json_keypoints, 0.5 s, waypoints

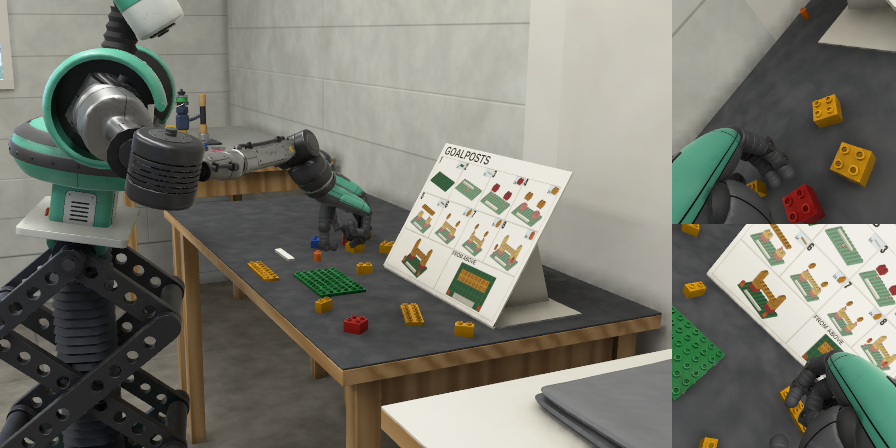R 457 -176 115, 1 -1 -100, 92 39 0, 14, tips 17 26 107, 18 67 108, 7 44 74, -9 40 66, -21 39 59. L 547 312 45, 0 0 -100, -99 10 0, 39, tips 15 -20 124, 24 -74 125, 6 -74 125, -10 -40 67, -21 -39 60. Base. Camera 227 -1587 499, 15 96 -23, 99 -15 0
{"right": {"points": [456.5, -175.4, 234.6, 441.7, -183.1, 114.5, 473.2, -169.8, 114.6], "thumb": [17.2, 26.3, 106.5], "index": [17.6, 67.2, 107.6], "middle": [6.6, 43.7, 73.7], "ring": [-9.5, 40.3, 65.6], "little": [-21.2, 39.3, 59.4]}, "left": {"points": [547.6, 311.7, 165.0, 518.1, 315.0, 45.0, 576.6, 309.1, 44.9], "thumb": [15.1, -19.8, 124.0], "index": [23.9, -73.6, 125.2], "middle": [6.5, -73.6, 125.1], "ring": [-9.8, -40.3, 66.5], "little": [-20.9, -39.1, 59.5]}, "base": [0.0, 0.0, 0.000]}

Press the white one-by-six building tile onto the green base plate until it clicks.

{"right": {"points": [434.0, -47.9, 221.0, 418.6, -54.6, 101.0, 449.8, -43.4, 101.0], "thumb": [17.2, 26.9, 105.9], "index": [16.6, 67.2, 107.6], "middle": [6.6, 43.7, 72.9], "ring": [-9.8, 40.1, 65.1], "little": [-21.4, 39.7, 59.1]}, "left": {"points": [547.6, 311.9, 164.9, 518.3, 315.1, 45.0, 576.5, 309.2, 44.9], "thumb": [15.2, -19.7, 124.0], "index": [23.8, -73.6, 125.1], "middle": [6.6, -72.9, 124.8], "ring": [-9.6, -40.5, 66.2], "little": [-20.7, -39.1, 59.6]}}
